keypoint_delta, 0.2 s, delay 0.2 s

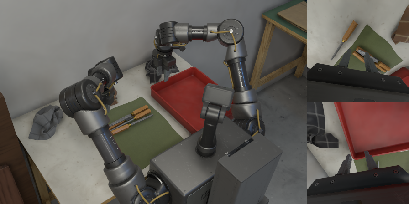R 79 1090 1316, 0 100 0, 60 0 -80, 40. L -166 1110 1088, 0 100 0, 45 0 89, 39. Base. Camera 1212, 2 69 72, 100 -3 0

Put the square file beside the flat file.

R500500500 L468526479516501489486501511 B500500500
